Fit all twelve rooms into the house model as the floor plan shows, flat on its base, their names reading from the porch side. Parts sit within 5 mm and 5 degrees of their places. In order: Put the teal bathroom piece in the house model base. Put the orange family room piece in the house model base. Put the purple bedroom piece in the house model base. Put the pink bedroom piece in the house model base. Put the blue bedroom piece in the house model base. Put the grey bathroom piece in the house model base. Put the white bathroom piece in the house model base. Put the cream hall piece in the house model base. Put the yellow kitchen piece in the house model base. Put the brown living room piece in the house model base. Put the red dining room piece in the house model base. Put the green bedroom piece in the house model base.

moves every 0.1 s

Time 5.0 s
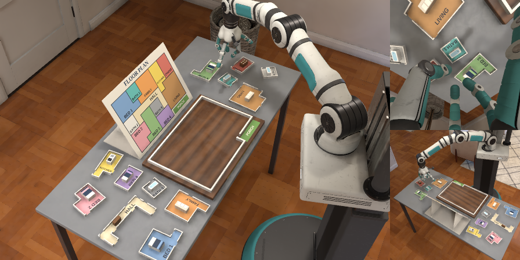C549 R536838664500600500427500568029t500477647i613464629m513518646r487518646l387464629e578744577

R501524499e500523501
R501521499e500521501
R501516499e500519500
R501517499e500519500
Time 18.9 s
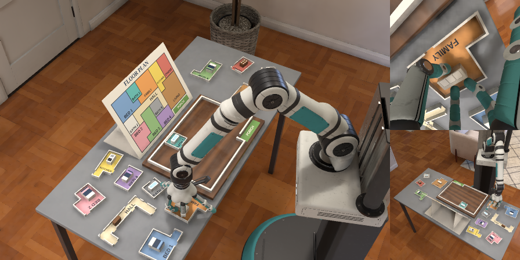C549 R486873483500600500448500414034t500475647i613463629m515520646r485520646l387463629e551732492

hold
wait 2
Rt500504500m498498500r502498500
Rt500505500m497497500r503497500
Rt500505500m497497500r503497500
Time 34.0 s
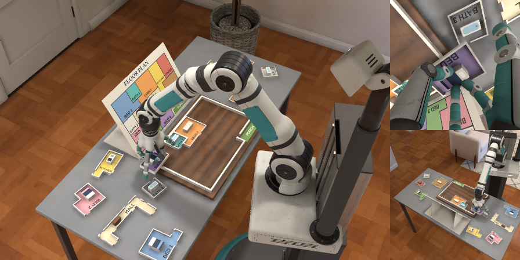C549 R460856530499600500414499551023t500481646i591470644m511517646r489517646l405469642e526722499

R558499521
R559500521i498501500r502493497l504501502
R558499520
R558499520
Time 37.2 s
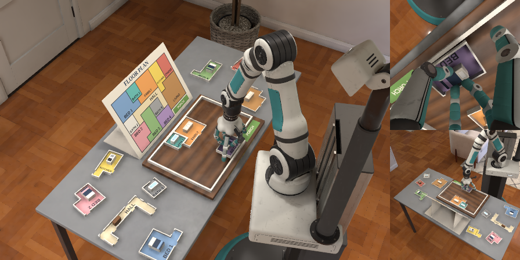C549 R532865556499600498415500552023t500481647i588471645m511516646r488516646l411471645e556714513

R502505500
R502505500
R502504500
R501504500
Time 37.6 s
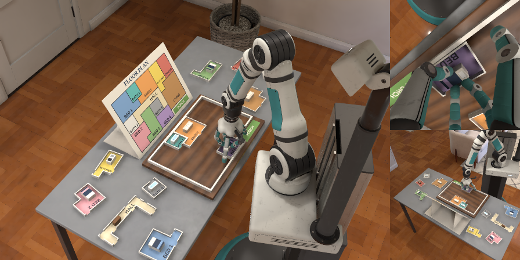C549 R532868556499600498415500552023t500481647i588471645m511516646r488516646l411471645e555715515

R501504500
R500499500
hold
hold
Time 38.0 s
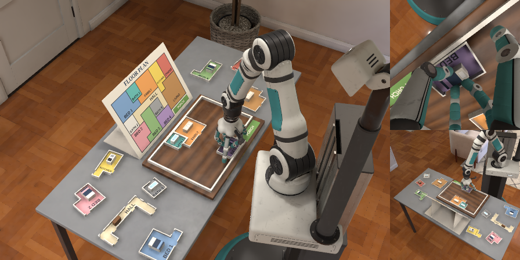C549 R532868556499600498415500552023t500481647i588471645m511516646r488516646l411471645e555715515

hold
R501500499
hold
Rt500509496m499493497r501494497
R501499500t500504499m500497499r500497499
Rt500499500m500501500r499500500
Rr500501500
Rt500499499m501500500r499501500
R500499499m501500500
Rt500497500i504499498m502502500r498502500l496499498
R500496500t500493500i509497496m505505500r496505500l491497495
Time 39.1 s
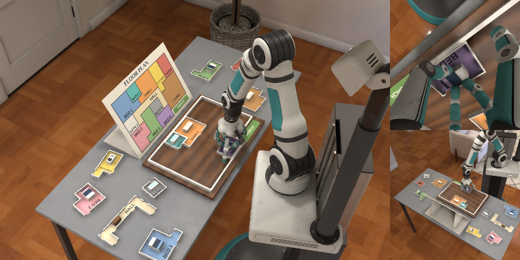C549 R532868556499600498415500552028t500478647i589471645m512518646r487518646l411471645e555715515

R501492500t500489500i512496493m506508500r494508501l484495491
R500488499t500492500i514495491m505506500l484495490
R497485498500499500500i512496492r497504500l486496490
R488485494500496500500i509497494r499501500l491497493
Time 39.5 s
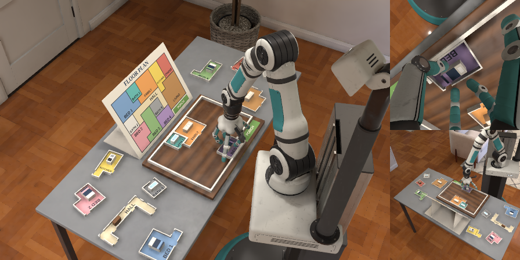C549 R532864556499600498414500552045t500469647i602467637m517524646r482525647l396466636e557713511

R478487488500493500500i506498496l494498495
R465491482500490500500i506498495
R454494478500486501500l499500499
R447497475500484501500l499500499
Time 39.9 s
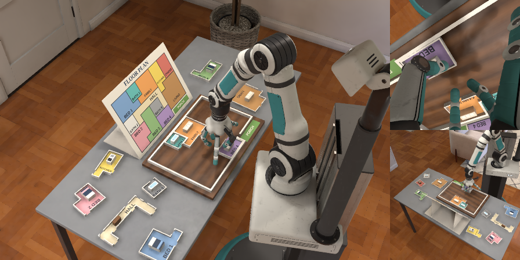C549 R517859548499600499407500538047t500468647i611464631m518525646r482526647l388464630e552711505

R445499474500484501500
R444500474500483500500l498499498
R444500474500483501500
R444500474500483501500
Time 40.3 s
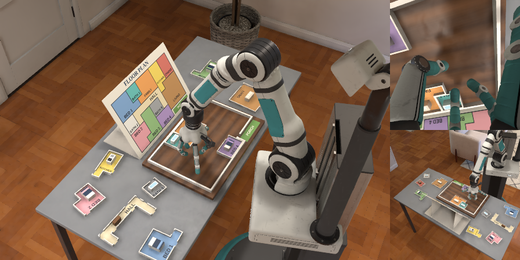C549 R493859537500600499401500514047t500468647i612463629m518525646r482525647l388464630e541714502

R444500474500483501500l499500499
R444500475500483501500
R444499475499484501500
R444499475499484501500
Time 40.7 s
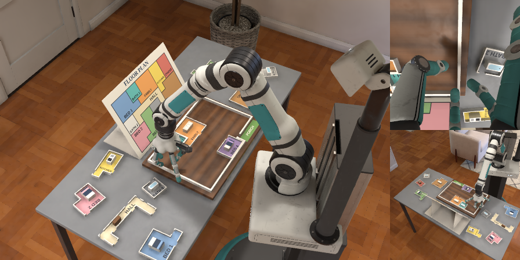C549 R468859526500600499401500489047t500468647i612463629m518525646r482525647l389464631e529720498

R445499475500483501500l498499498
R445500475500483501500
R444499476500483501500
R444499477500484501500l499500499
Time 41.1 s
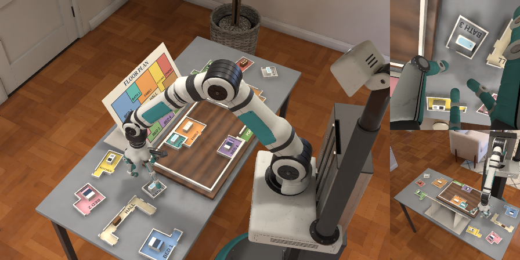C549 R443859516500600500407500464047t500468647i612463629m518525646r482525647l387463629e516728494

R444499478500484501500
R443500478500483501500
R443499478500483501500
R445499479500484501500
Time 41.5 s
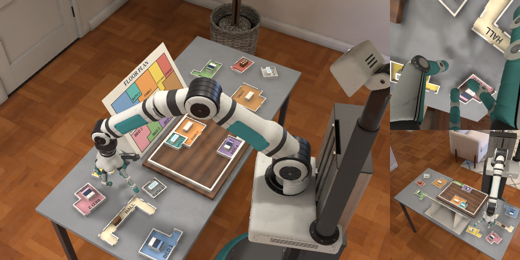C549 R418859506500600500419500441047t500468647i612463629m518525646r482525647l387464629e503742490

R447499481500485501500
R456499484500487501500
R467499488500490501500
R480498493500494501500
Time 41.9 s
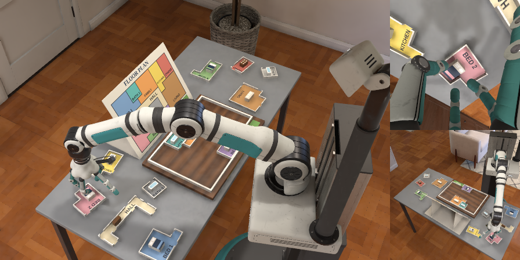C549 R398859499501600500432501427047t500468647i612463629m518525646r482525647l387464629e493760487

R491499498
R497499500
R500499501
hold
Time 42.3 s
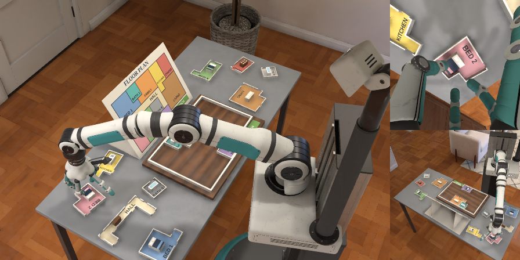C549 R395859498500600500433500425047t500468647i612463629m518525646r482525647l387464629e492763486

hold
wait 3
R502498501
hold
hold
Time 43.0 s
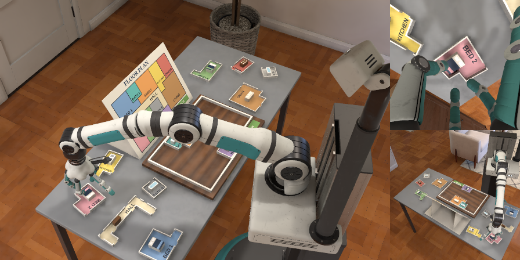C549 R395858498500600500433500425047t500468647i612463629m518525646r482525647l387464629e492763486

hold
R502505501
R502511500
R502517500
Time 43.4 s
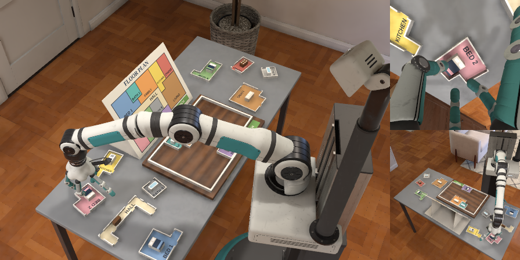C549 R396861498500600500433500425047t500468647i612463629m518525646r482525647l387464629e491764487

R501519500
R501520500
R501517500
R502513501
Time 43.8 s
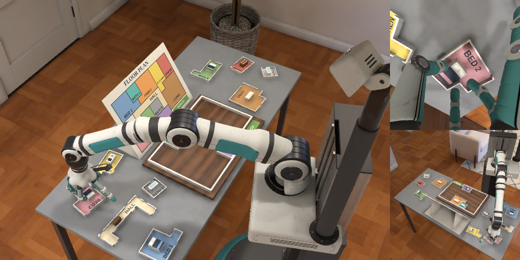C549 R396870498500600500433500425047t500468647i612463629m518525646r482525647l387464629e490769487

R502509501
R501505501
R501502500
hold
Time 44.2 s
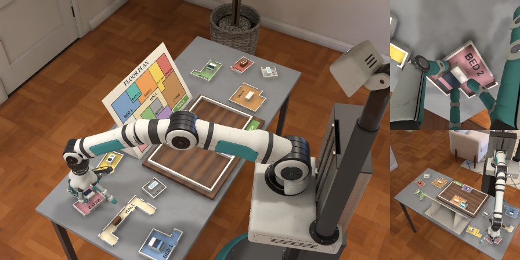C549 R396873498500600500433500425047t500468647i612463629m518525646r482525647l387464629e489770487

hold
R501499501
hold
Rt500502500m499499500r501499500
Rt500505500m497496500r503496500
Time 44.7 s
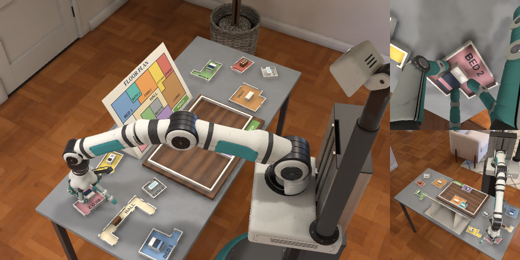C549 R396873498500600500433500425046t500469647i612463629m518525646r482525647l387464629e489770487

Rt500505500
Rt500505500m497496500r503496500
Rt500505500m497496500r503496500
Rt500501500m497496500r503496500
Rt500503499m499498499r501498499l501500500
Rt500507496i497501503m498496497r503496497l503501503
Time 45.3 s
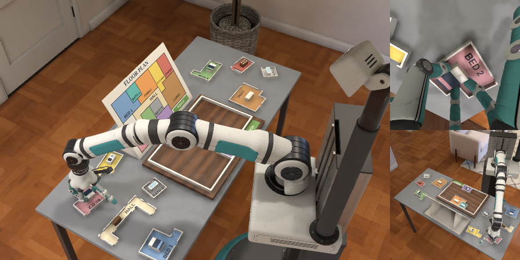C549 R396873498500600500433500425036t500473647i612463629m515521647r485521647l387464629e489770487

Rt500511495i494502505m496494496r504494496l506502505
Rt500511495m496493496r504493496l506502505
Ri494502505l506502505
R501494501i494502505m496492497r503492497l506502505
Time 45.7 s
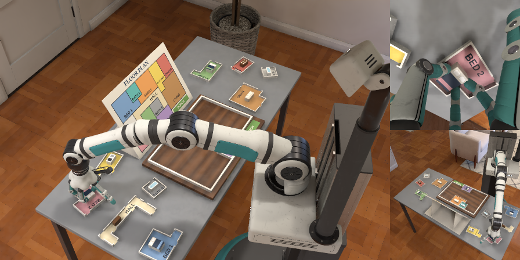C549 R396873498500600500433500425034t500475646i607465634m514521646r486521646l393466634e489770487

R502489501i494502505l506502505
R503482501500501500500i494502504l506502504
R505477501500503500500i494502504l506502504
R513473503500509500500i494502504l506502504
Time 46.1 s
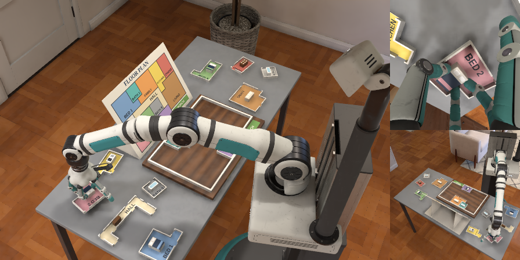C549 R396867498500600500432500427034t500475646i599468640m514520646r486520646l400468640e491765487

R524473505500517500500i494502504l507502504
R536476507500526500500
R545482508500533500500
R549489509500537500500m497492496l503501501
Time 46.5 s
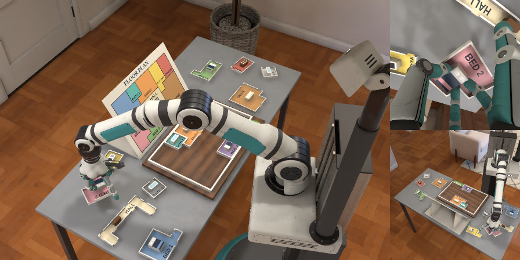C549 R411857500499600501410500456034t500475646i594469643m514520646r486520646l407470643e500746487

R551494509500538500500l503501501
R552498510500539499500
R552498510500539499500l502501501
R551499509501539500500
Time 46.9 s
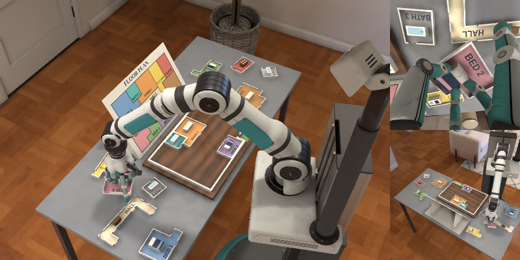C549 R433856504500600501401500513033t500475647i594470644m514520646r486520646l410471644e512731488

R551499509501539500500
R552499509500539500500
R552498510500539500500
R552498510500538500500
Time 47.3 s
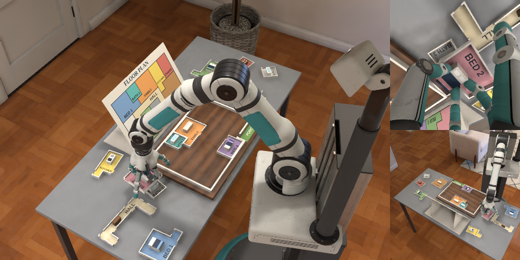C549 R455856508500600502425499567033t500475647i594470644m514520646r486520646l411471645e524720489

R551499509501538500500
R551499509501539501500
R551499509501539501500
R552499509500539500500
